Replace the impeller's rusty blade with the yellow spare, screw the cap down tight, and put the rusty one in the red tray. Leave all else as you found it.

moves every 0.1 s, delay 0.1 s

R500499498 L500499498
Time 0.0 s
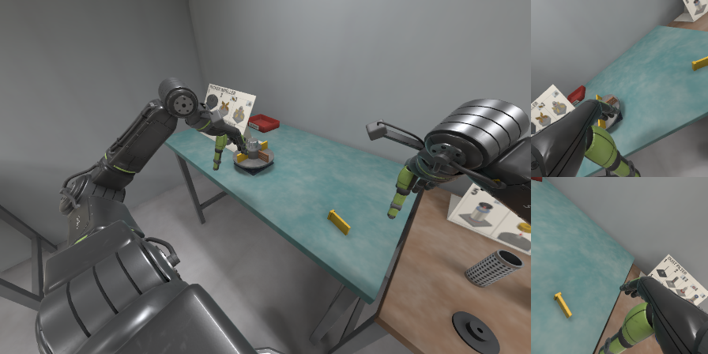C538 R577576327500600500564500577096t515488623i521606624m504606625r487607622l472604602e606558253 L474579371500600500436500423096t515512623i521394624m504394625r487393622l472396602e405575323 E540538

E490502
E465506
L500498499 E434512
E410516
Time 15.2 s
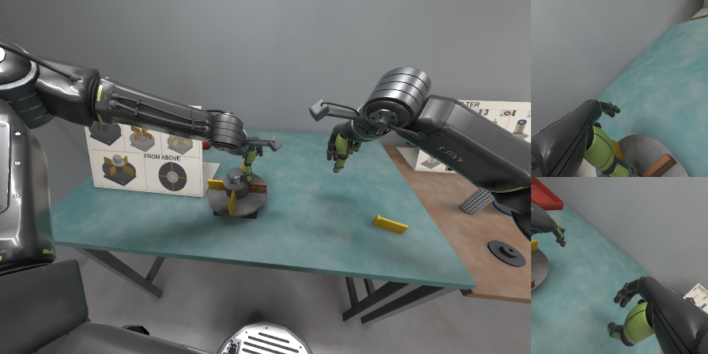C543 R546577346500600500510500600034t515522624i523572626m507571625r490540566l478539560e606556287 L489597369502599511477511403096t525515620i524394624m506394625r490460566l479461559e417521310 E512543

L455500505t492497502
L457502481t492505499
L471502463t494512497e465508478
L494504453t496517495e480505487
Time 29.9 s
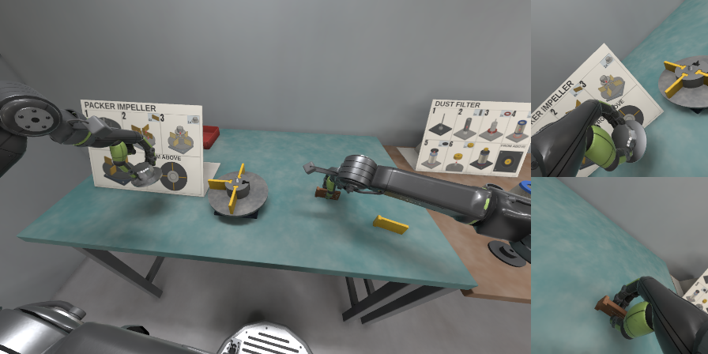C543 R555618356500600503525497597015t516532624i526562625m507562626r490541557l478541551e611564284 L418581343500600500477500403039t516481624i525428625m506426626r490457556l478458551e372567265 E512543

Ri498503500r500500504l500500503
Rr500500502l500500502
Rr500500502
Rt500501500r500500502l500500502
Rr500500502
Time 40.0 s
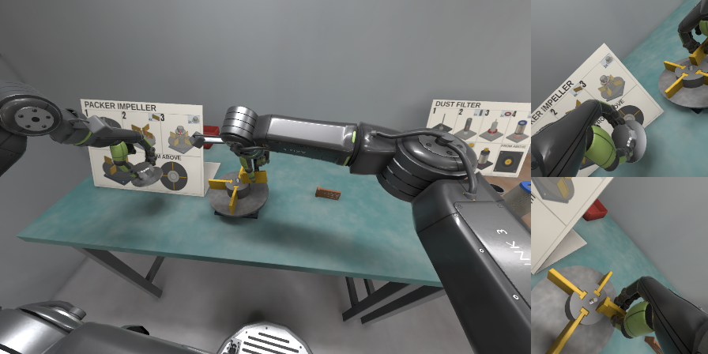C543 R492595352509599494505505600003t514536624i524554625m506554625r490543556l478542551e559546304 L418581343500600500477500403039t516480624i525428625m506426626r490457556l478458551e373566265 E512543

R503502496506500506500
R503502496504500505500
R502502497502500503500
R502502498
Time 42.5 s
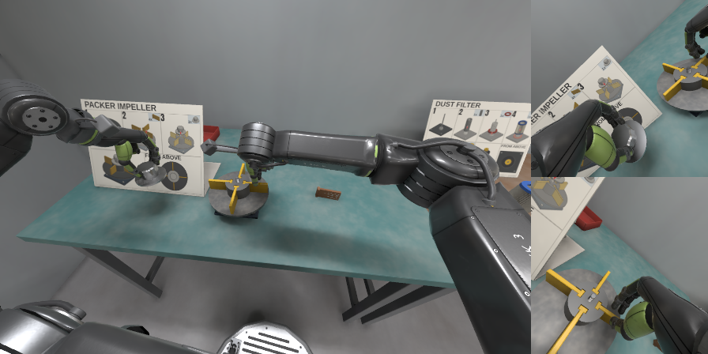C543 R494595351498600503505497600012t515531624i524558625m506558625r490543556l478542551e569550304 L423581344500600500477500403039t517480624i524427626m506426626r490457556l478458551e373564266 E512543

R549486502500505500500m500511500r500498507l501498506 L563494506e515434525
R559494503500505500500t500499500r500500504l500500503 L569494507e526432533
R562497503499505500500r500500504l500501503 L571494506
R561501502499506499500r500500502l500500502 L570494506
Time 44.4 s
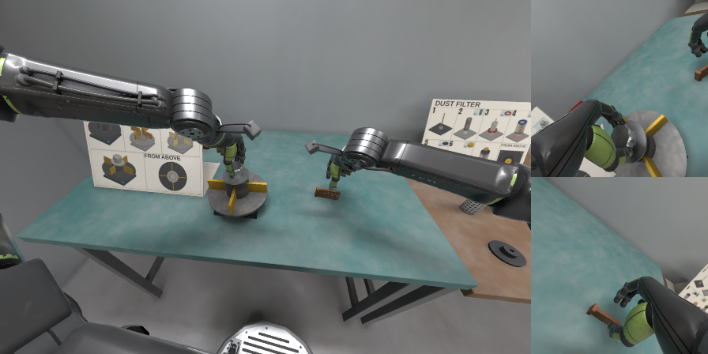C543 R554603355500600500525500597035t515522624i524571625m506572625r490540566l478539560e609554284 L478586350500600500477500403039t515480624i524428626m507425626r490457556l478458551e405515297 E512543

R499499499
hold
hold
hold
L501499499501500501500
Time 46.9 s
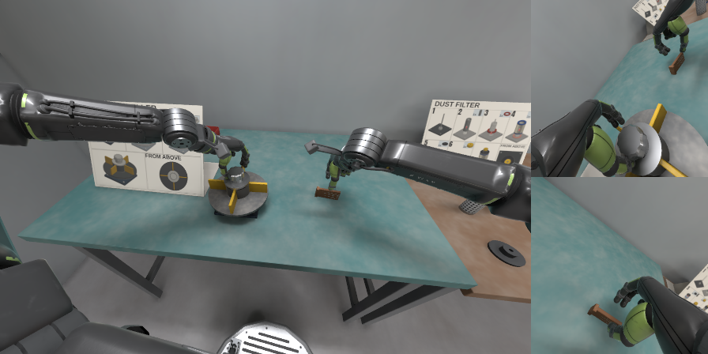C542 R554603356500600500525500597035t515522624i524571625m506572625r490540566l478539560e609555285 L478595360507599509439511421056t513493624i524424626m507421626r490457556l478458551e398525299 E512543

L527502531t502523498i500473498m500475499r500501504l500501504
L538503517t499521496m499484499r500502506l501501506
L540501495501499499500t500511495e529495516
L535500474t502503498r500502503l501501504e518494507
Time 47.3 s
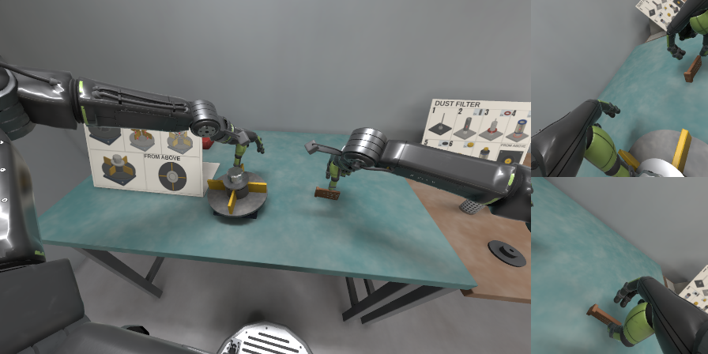C543 R553604355500600500525500597035t515522624i524571625m506572625r490540566l478539560e609555285 L489596371506599509440511421096t514519620i524395624m506394625r490459563l479460556e410524307 E512543

L517500459t503500499r500500502l500500502e500495497
L496499455t503498501e483499489
L475500466t502495502r500500501l500500501
L461501482t503494502
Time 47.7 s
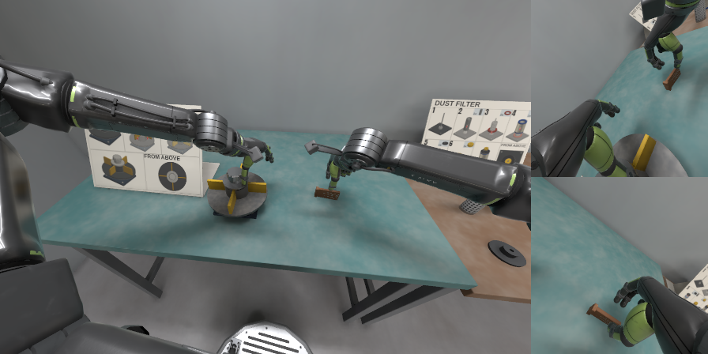C543 R553603355500600500525500597035t515522624i524571625m506572625r490540566l478539560e609554285 L493596355507599510440512421096t515517620i524394624m506394625r490460566l479461559e410522306 E512543

L458501505t502495502
L465500524t498496502
L483500538t497496502
L504501543t497495502
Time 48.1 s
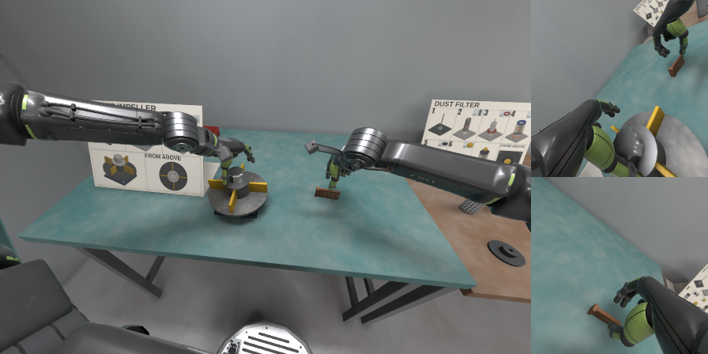C542 R554603356500600500525500597035t515522624i524571625m506572625r490540566l478539560e609555285 L478596359508599509441512421096t519515621i524394624m506394625r490460566l479461560e399524299 E512543

L525501534t499495502
L540500518t501493502
L543500495
L536500475t504493502e519494508
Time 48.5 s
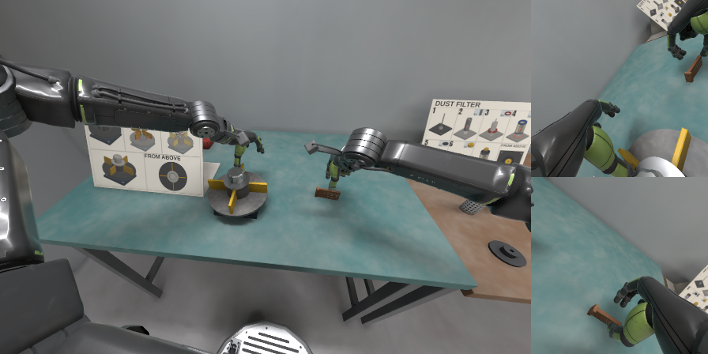C543 R553604355500600500525500597035t515522624i524571625m506572625r490540566l478539560e609555285 L489596371507599508440511421096t515514622i524394624m506394625r490460566l479461560e410522307 E512543

L517500462e499497498
L498501457e483501490
L476502466t503496501
L462502481t504499500
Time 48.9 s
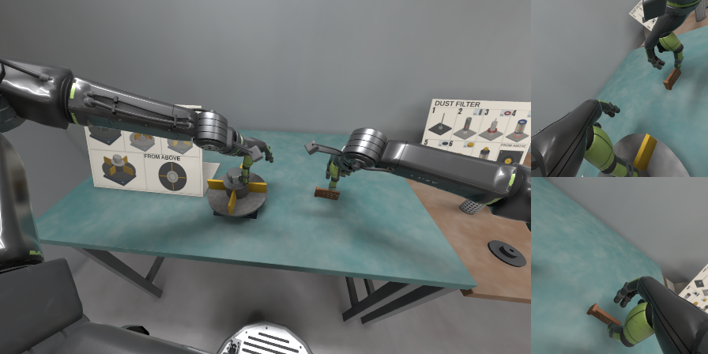C543 R553603355500600500525500597035t515522624i524571625m506572625r490540566l478539560e609554285 L493595356507599510440512421096t515508623i524394624m506394625r490460566l479461560e411520306 E512543

L459503503500500500500t503501499
L465504523t501503499
L482503538t499504499
L502502543t497500500
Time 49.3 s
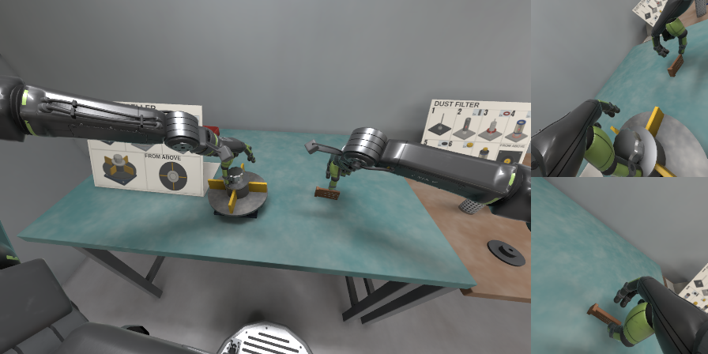C542 R554603356500600500525500597035t515522624i524571625m506572625r490540566l478539560e609555286 L478596360507599509440512421096t521510622i524394624m506394625r490460566l479461560e400522299 E512543

L525501534t500497501
L540500518t499494501
L543500494t502494502e526501517
L536500475t499495501e512505510
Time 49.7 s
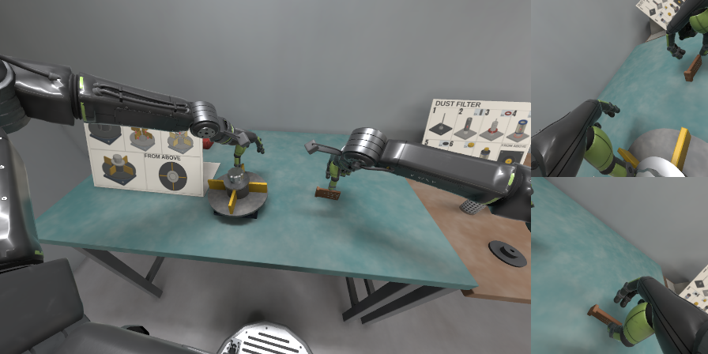C543 R553603355500600500525500597035t515522624i524571625m506572625r490540566l478539560e609555285 L489596370506599509440511421096t516513621i524394624m506394625r490460566l479461560e412521306 E512543

L517500462t504497501e496503500
L497501458t504497501
L476501466t504499501
L462502481t499499500
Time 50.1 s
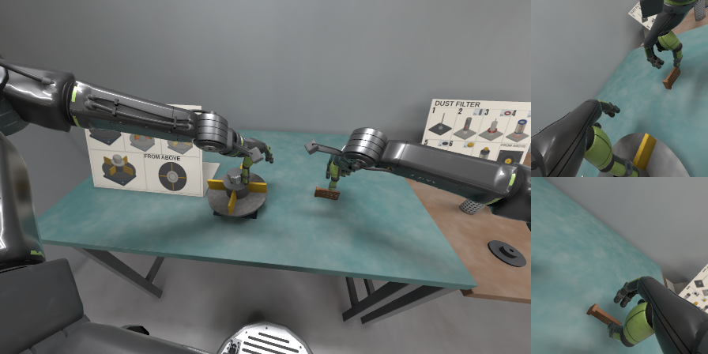C543 R553603355500600500525500597035t515522624i524571625m506572625r490540566l478539560e609555285 L493596356507599510440512421096t516508623i524394624m506394625r490460566l479461560e410521306 E512543

L459502503t502501500
L465503523t501502499
L482502539t498501500
L503501544t497498501
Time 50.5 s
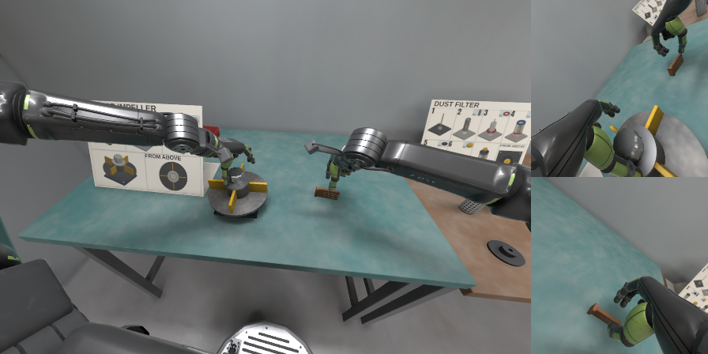C542 R554603356500600500525500597035t515522624i524571625m506572625r490540566l478539560e609555286 L478596360507599510440512421096t520512622i524394624m506394625r490460566l479461560e399524299 E512543

L526500534t501496501
L540500518t501495501
L541500494t501494501e528496515
L533500477t502496502
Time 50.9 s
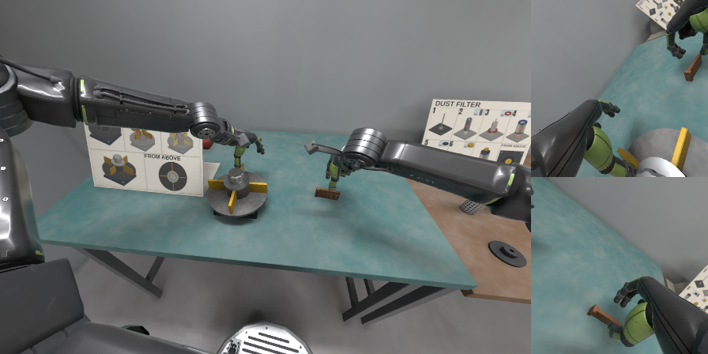C543 R553604355500600500525500597035t515522624i524571625m506572625r490540566l478539560e609555285 L489597370506599509440511421096t517513621i524394624m506394625r490460566l479461560e411522307 E512543

L519500480
Lt504498501
L502500499t499496500
Lt502497500
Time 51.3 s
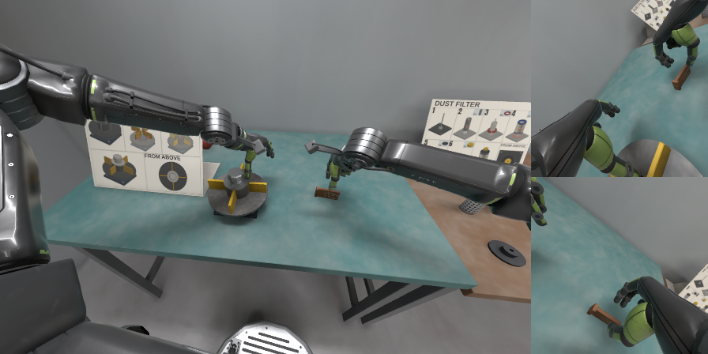C542 R553603355500600500525500597035t515522624i524571625m506572625r490540566l478539560e609554285 L495596365506599509440511421096t515511622i524394624m506394625r490460566l479461560e415520309 E512543

Lt503497501
Lt503497501
hold
Lt501497501
Lt499497501
Lt502497501
Lt504497501
hold
L501500499t502497501
Lt503497501
Lt502497501
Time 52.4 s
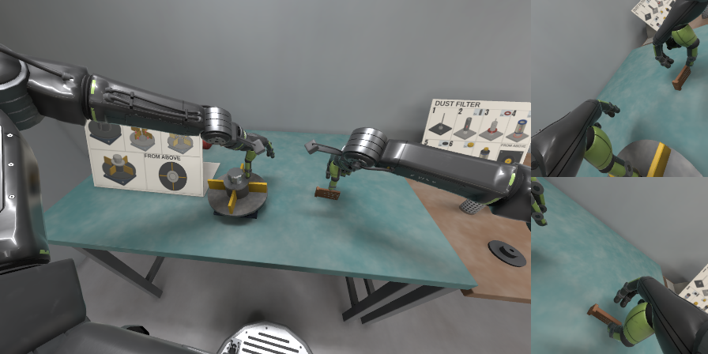C543 R553603355500600500525500597035t515522624i524571625m506572625r490540566l478539560e609554285 L495597365507599509440512421096t515511622i524394624m506394625r490460566l479461560e415520309 E512543

Lt501497501
L500501492t499497501
L498501476t504498501
L488502466t504499500
L473502470t503501500
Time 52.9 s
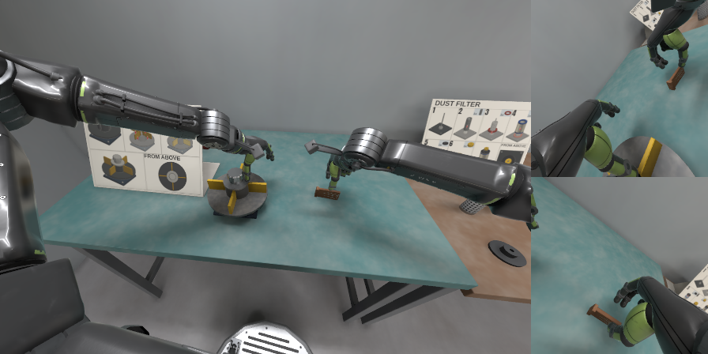C543 R553603355500600500525500597035t515522624i524571625m506572625r490540566l478539560e609554285 L493596357507599510440512421096t515507623i524394624m506394625r490460566l479461560e410520305 E512543

L462502485t503502499
L459503505
L467503523t499502499
L482501537t495500500
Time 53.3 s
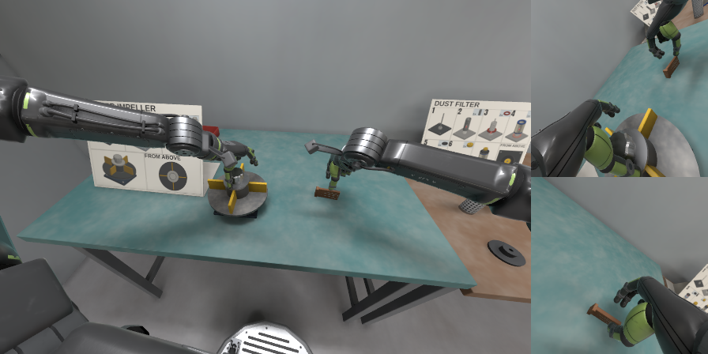C542 R554603356500600500525500597035t515522624i524571625m506572625r490540566l478539560e609555285 L480597356507599510440512421096t520510622i524394624m506394625r490460566l479461560e401522299 E512543

L502501540t497499501
L521501535t497497501
L534500521t502496501
L541500502e528502520
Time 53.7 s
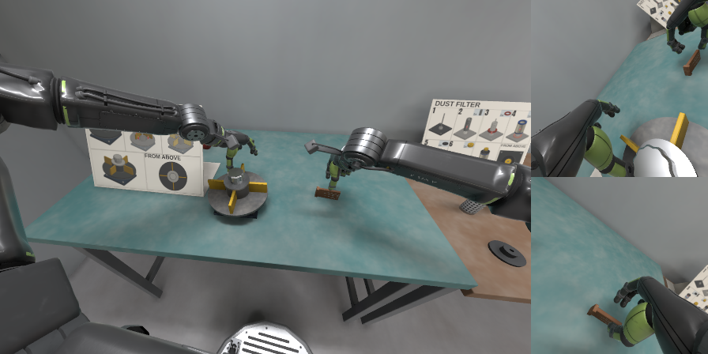C543 R553603356500600500525500597035t515522624i524571625m506572625r490540566l478539560e609555285 L482597370507599509440511421096t515513621i524394624m506394625r490460566l479461560e407521304 E512543

L538500483t503496501e515507513
L526501468t502497501e503504504
L508501461t503498501e491502496
L488501461
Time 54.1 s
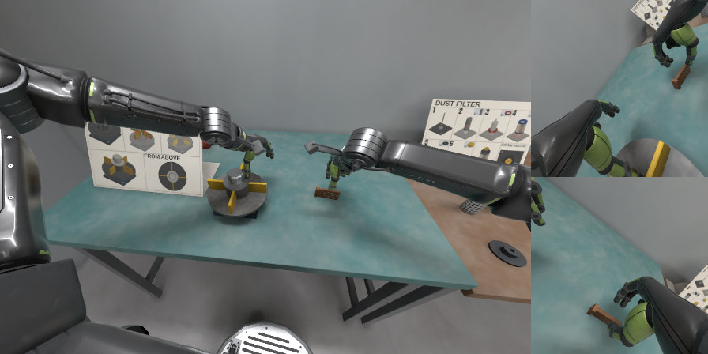C543 R553603355500600500525500597035t515522624i524571625m506572625r490540566l478539560e609555285 L495597362506599509440511421096t514509622i524394624m506394625r490460566l479461560e414522308 E512543

L472502472t500499500
L461502488t503501500
L460502507t501501500
L468502526t498501500
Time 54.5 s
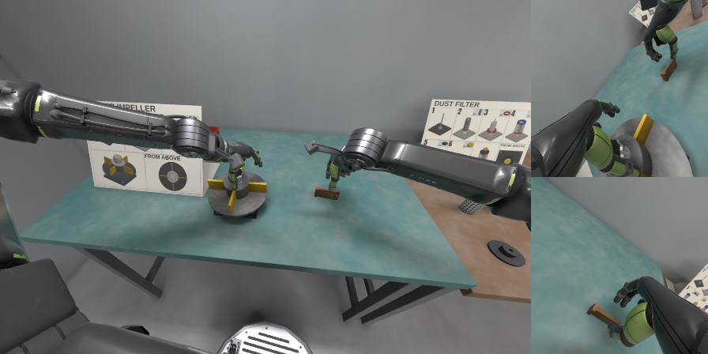C542 R553603356500600500525500597035t515522624i524571625m506572625r490540566l478539560e609555285 L483597354507599510440512421096t520508623i524394624m506394625r490460566l479461560e402523301 E512543

L484501537t498500500
L505501539t496498501
L509498527500497500500t496493503i500507501m500505500
L491492508498489501500
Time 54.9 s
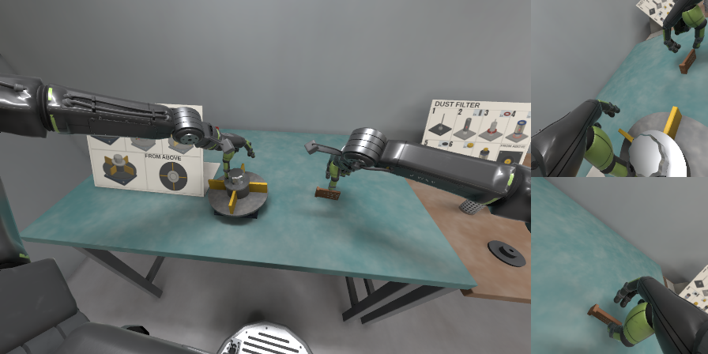C543 R554604356500600500525500597035t515522624i524571625m506572625r490540566l478539560e609555285 L479597368507599509440511421096t519514621i524394624m506394625r490460566l479461560e403524302 E512543

L476488486497483502500t497485503i500513501m500512500
L478487464497482503500i500507500m500512500
L493491456496482503500t499491500i500506500m500512500
L514496463495481502500t500499499i500505500m500505500e515485502
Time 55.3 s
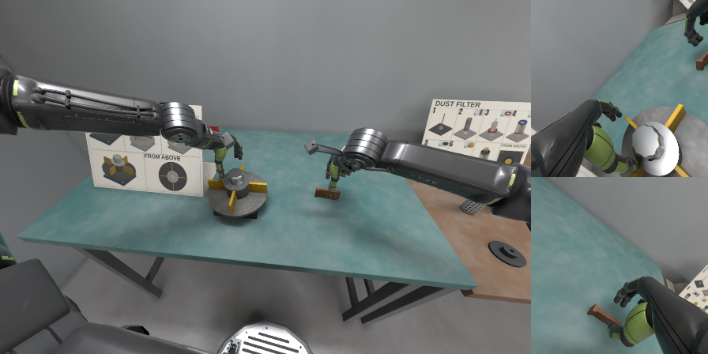C543 R553603355500600500525500597035t515522624i524571625m506572625r490540566l478539560e609555285 L472593359502600505460505408076t515498625i524407625m506407625r490460566l479461560e400520297 E512543

L523500477495485502500t500490499i500513500m500512500e523490512
L516501489497492501500t500489500i500513500m500512500e516496510
L505501496t500488500i500512500m500512500
Lt500489500i500512500m500512500
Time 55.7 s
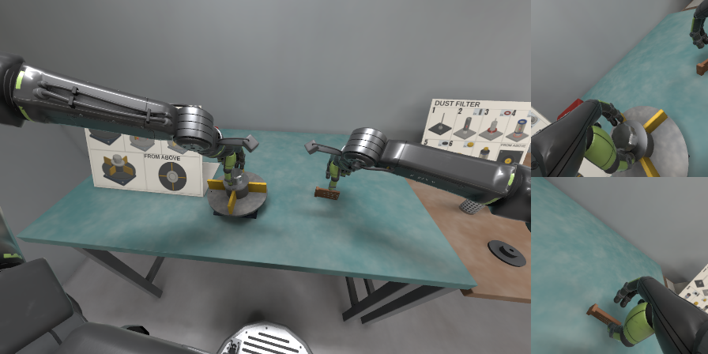C543 R553604355500600500525500597035t515522624i524571625m506572625r490540566l478539560e608555285 L477593351500600500478500403053t515488624i524420625m506420625r490460566l479461560e405516299 E512543

Lt500491500i500512500m500512500
Lt500499500m500508500
Lt500488498i499506499m500506498r500500499l500500499
L500499498500506501500t502470492i498513496m500512494r500500497l500500497
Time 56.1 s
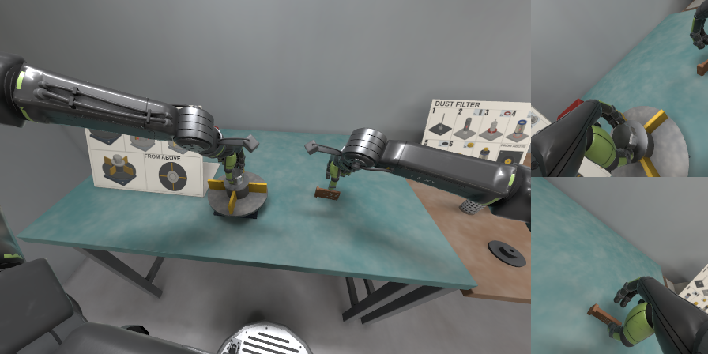C543 R553604355500600500525500597035t515522624i524571625m506572625r490540566l478539560e609555285 L477593351500600500477500403043t515484625i524427626m506427626r490460566l479461560e406516299 E512543

L500499497500517501500t504457485i497519494m500518492l501500497
L500499498500525500500t503459485m500519492r500500497
L500499499500528500500t502458484i497525493m500523491r500500497l501499497
L500499499500528500500t500459484i498525493
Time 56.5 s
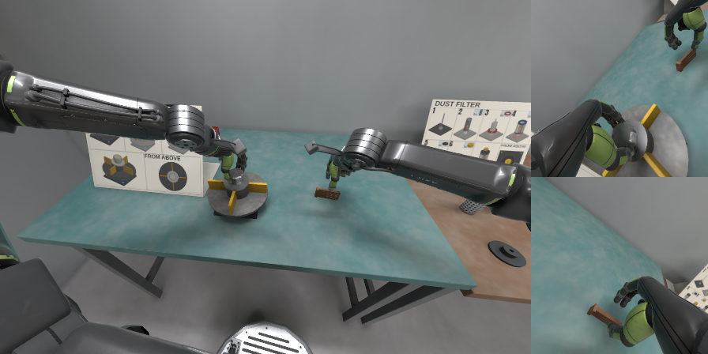C543 R553603355500600500525500597035t515522624i524571625m506572625r490540566l478539560e609555285 L477594351500600500453500412040t519480624i523426625m506427625r490460563l479461557e402518297 E512543

L501499498500529500500t498459484r500500497
L501499498500526499500t496459484m499522492r500500497l500500498
L501499497500518499500
L501499496500513500500t492458484m500520492r500499497l500500498
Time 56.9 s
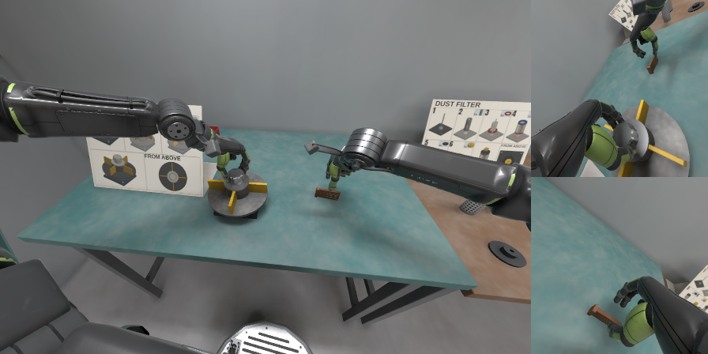C543 R553604355500600500525500597035t515522624i524571625m506572625r490540566l478539560e609555284 L477594351501600500424500434039t525481624i523426625m505429625r491460559l479460554e397524296 E512543

L501499498500497500500t490458484l500499498
Lt488458484
hold
Lt489458483r499499499l500499499
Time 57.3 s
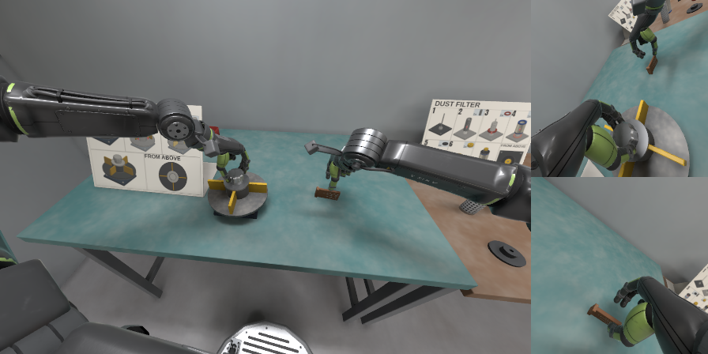C543 R553603355500600500525500597035t515522624i524571625m506572625r490540566l478539560e609555285 L477594351500600500426500433039t523481624i523426625m505429625r491459557l479459551e397524297 E512543

hold
R501501499501500502500 Lt496474493i499515497m501512496r500499500
R502506499502500508500 L501498499t499495500i500503500m500502500r501500501l500501501
R503512499503500513500 L501494498t500502500i500498500m500498500r501501501
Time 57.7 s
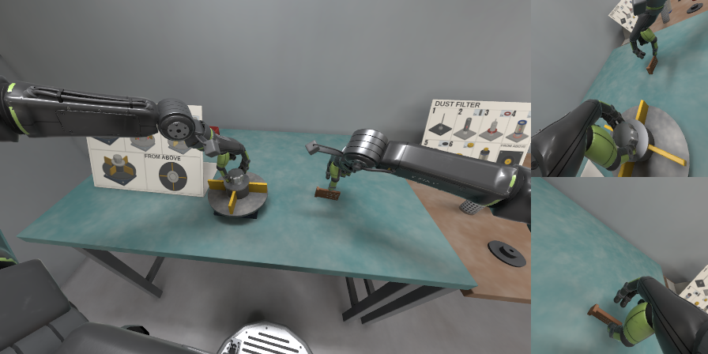C543 R554604355497600501525500597035t515522624i524571625m506572625r490540566l478539560e610555284 L477594351501600500426500433040t523481624i523425626m505428625r490458556l478458551e397524297 E512543

R504518499504500516500 L501487498t499503500i500496500m500496500
R503521498504500514500t500504500i500496500m500496500 L500477498t498508499i500493499m500493499r500501501l501500501
R502523498503500508500 L498468497500500500500t495516499i500485499m501484499r499500503l500500503
R500520499t500504500i500496500 L491464495500498500500t494512500i500490500m501487500r499501503l500501503
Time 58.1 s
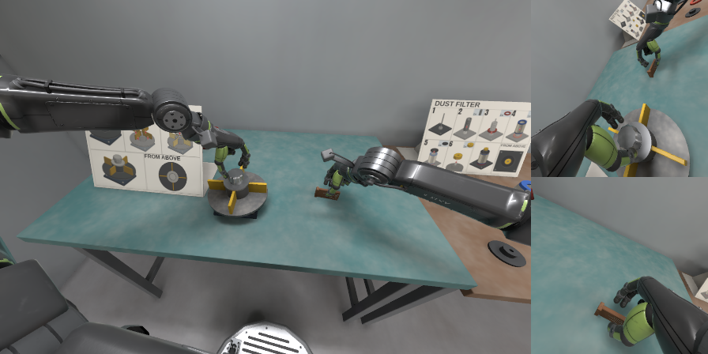C543 R554612355478597505525500597031t515523624i524570625m506570625r490540566l478539560e615563278 L477587351501600500425501434051t522487624i524419625m505422625r491459558l479459552e396523295 E512543

R500511499t500504500i500495500m500496500 L477468489500495500500t494505500i500495500m501492500r499500506l501502504
Rm500496500 L464475484500492500500r500500505l501501505
Rt500503500i500495500 L456480481500491500500r500500504
Rt500503500i500495500m500496500 L457485481499492501500r500500502
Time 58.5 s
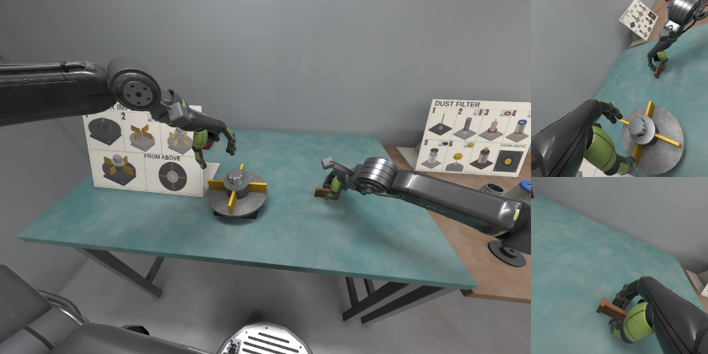C543 R554617355477597506525500597022t515528624i524564625m506565625r490540566l478539560e616566277 L466575346501600501431501428069t516496624i524412625m506412625r490460564l479461558e389523286 E512543

Rt500504500i500495500m500496500 L467490485499493501500r500500502l500500501
Ri500495500m500496500 L480493491499495501500e488518490
Rt500504500i500495500m500496500 L492497496e495509497
Rt500504500i500499500m500496500
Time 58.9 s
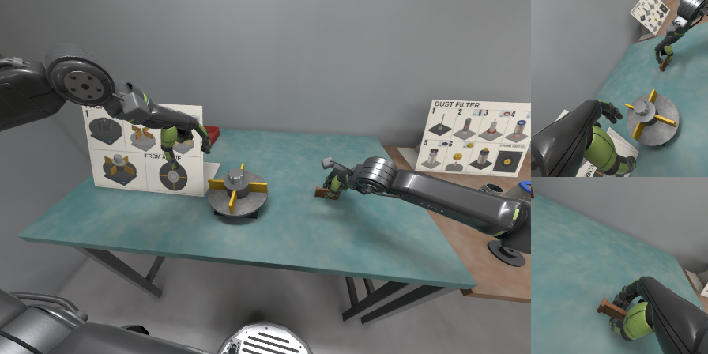C542 R554617356477597506525500597013t515532624i524559626m506560625r490540566l478539560e617566277 L454571341501600500438501422069t516495624i524412625m506412625r490460566l479461559e380533277 E512543

R500499499t500504500m500496500 L501499498
Rt500504500m500496500
Rt500504500m500501500
Rt500504500m500501500
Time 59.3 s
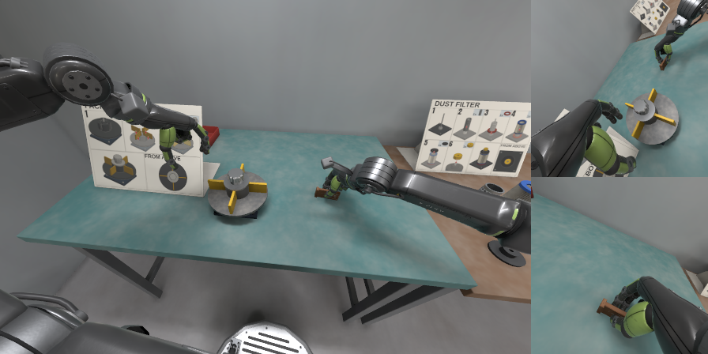C542 R554617356477597506525500597007t515536624i524558625m506557625r490540566l478539560e616566277 L454571341500600500438500422069t516495624i524412625m506412625r490460566l479461559e379533276 E512543

Rt500505498i499497499m500497498r500500499
Rt501513495i498492497m500492497r500500497l501501498
Rt502520491i498488496m499489495
Rt502520491r500500497l501501497
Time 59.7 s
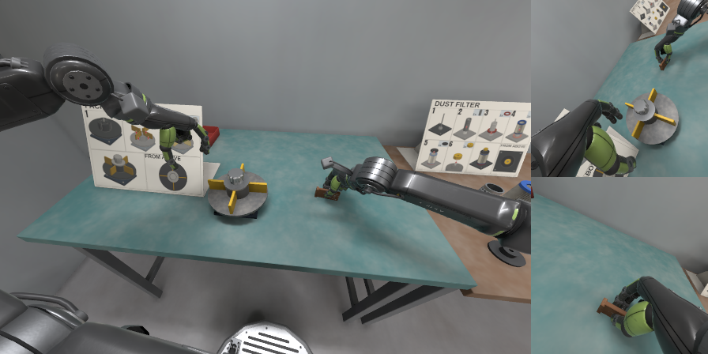C542 R554617356477597506525500597003t515538624i523557625m506556625r490540564l479539559e616566277 L454571341500600500438500422069t516495624i524412625m506412625r490460566l479461559e379533276 E512543

Rm499490495r500500497
Rl500500498
R501492499r500500497l500500498
R501481499l500500498
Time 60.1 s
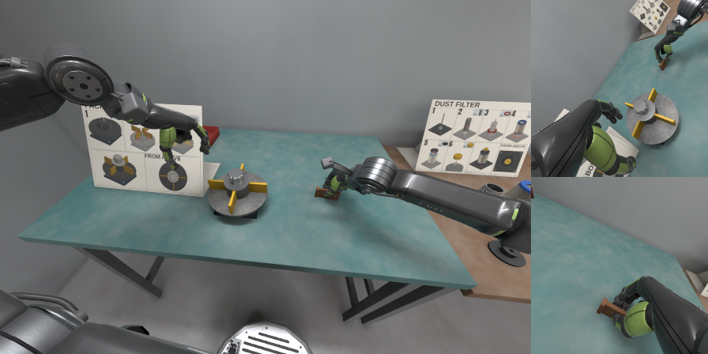C543 R554617356477597506525500597002t515539623i524556625m505556625r490540561l479540556e616566277 L454571341500600500438500422069t516495624i524412625m506412625r490460566l479461559e379533276 E512543

R505467500500501500500
R513457501r500501497l500501498
R530459503501502500500
R550468505502504500500
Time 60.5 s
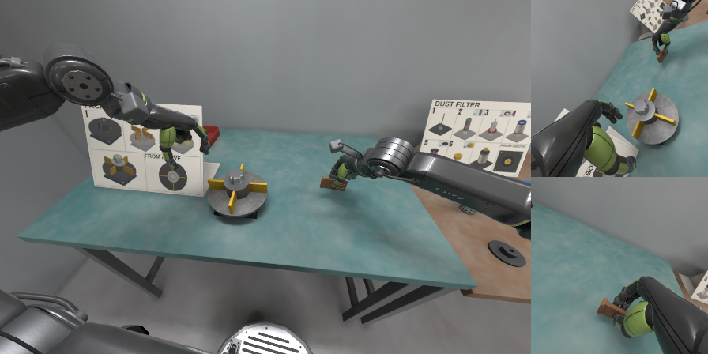C543 R558603356477597507526500597002t515539623i524556625m505556625r490541558l478541553e618561276 L454571341500600500438500422069t516495624i524412625m506412625r490460566l479461559e379533276 E512543

R563477507502505499500r500501498l500501498
R568482508502506499500
R569487508503506499500
R568492508503506499500
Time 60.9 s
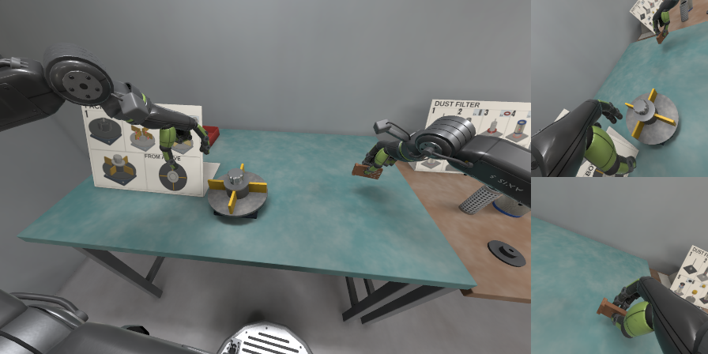C542 R584594360479597511533497594002t515539623i524556625m505556625r490542556l478542551e624557267 L454571341500600500438500422069t516495624i524412625m506412625r490460566l479461559e379533276 E512543

R568495508503506499500
R567497508502506499500e505499489 Le500499500
R560497507502505499500e503499493
R548497505502504499500e501500497
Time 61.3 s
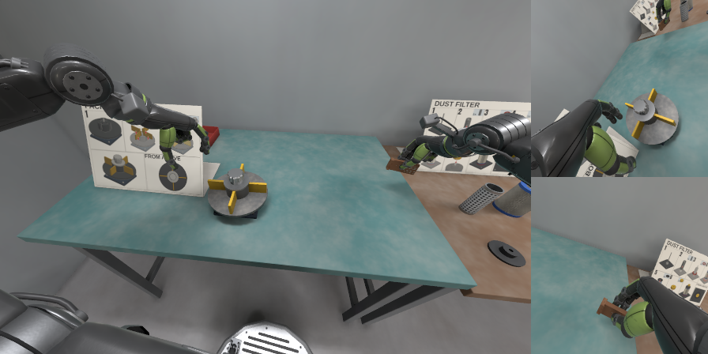C542 R614593364481597516541493591002t515539623i524556625m505556625r490542556l478542551e628558260 L454571341500600500438500422069t516495624i524412625m506412625r490460566l479461559e379533276 E512543

R529498503 L499499499
R511498500501501500500 L499499499
hold
hold
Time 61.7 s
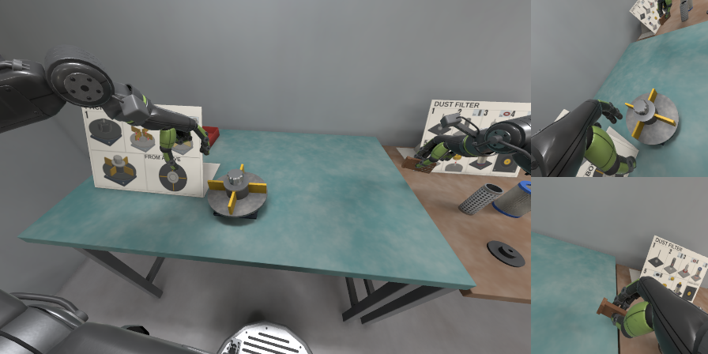C543 R624593366481597518544492590002t515539623i524556625m505556625r490542556l478542551e628558259 L454571341500600500438500422069t516495624i524412625m506412625r490460566l479461559e379534276 E512543

Rt502519492i497489495r500501500
hold
R499498500
R498498500
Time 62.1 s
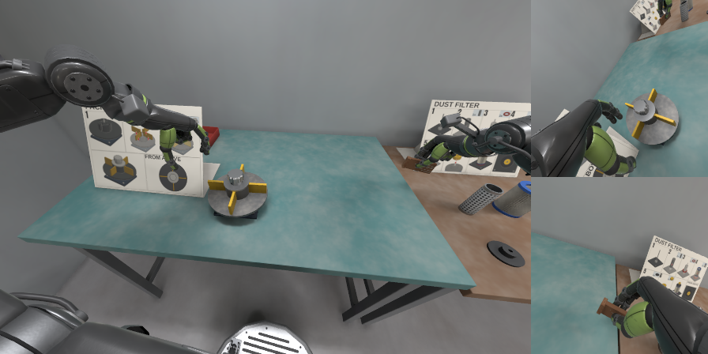C542 R624593366481597518544491590002t515539623i523556625m505556625r490543556l478542551e628558259 L454571341500600500438500422069t516495624i524412625m506412625r490460566l479461559e379533276 E512543

hold
hold
R499498499
B501501503
B504502510
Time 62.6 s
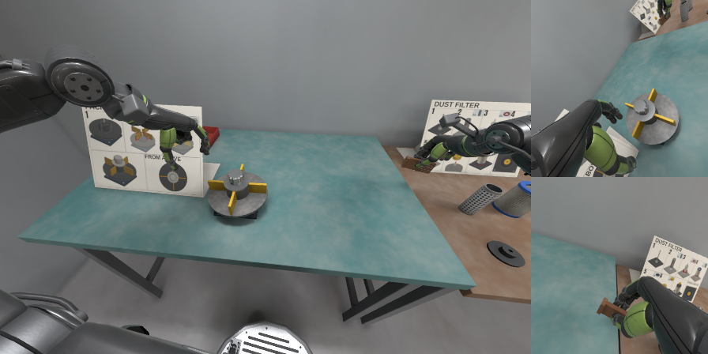C542 R624593366481597518544491590002t515539623i523556625m505556625r490543556l478542551e628558259 L454571341500600500438500422069t516495624i524412625m506412625r490460566l479461559e379533276 E512543

B507504521
B510506532
B514509541
B517511550
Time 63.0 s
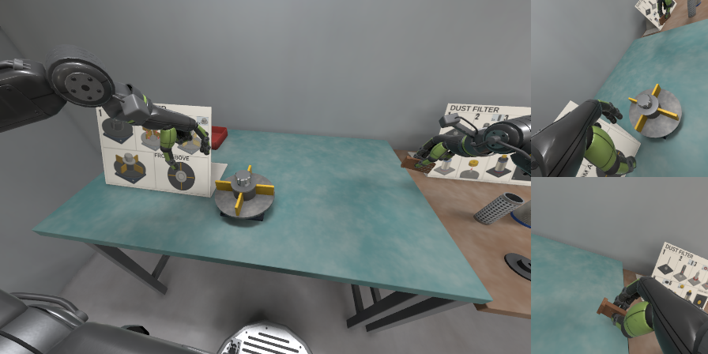C542 R624593366481596518544491590002t515539623i523556625m505556625r490543556l478542551e627558260 L454571341500600500438500422069t516495624i524412625m506412625r490460566l479461559e378533277 E512543

Rt501519493 B519512559
B521514566
B523515571
B524516575
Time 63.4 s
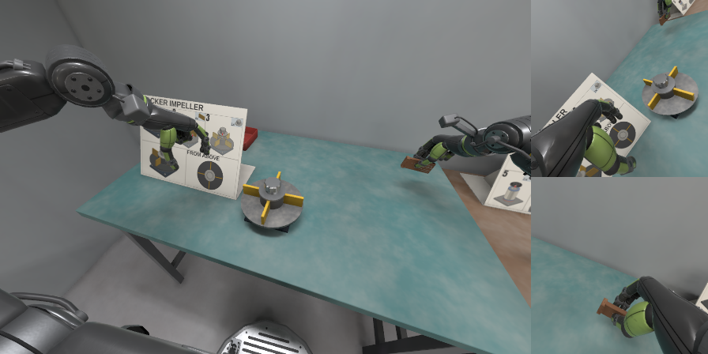C542 R624593366481597518544492590002t515538624i523556625m505556625r490543556l478542551e627558260 L454571341500600500438500422069t516495624i524412625m506412625r490460566l479461559e378533276 E512543

B525517578
B526518580
B526517579
B525517578
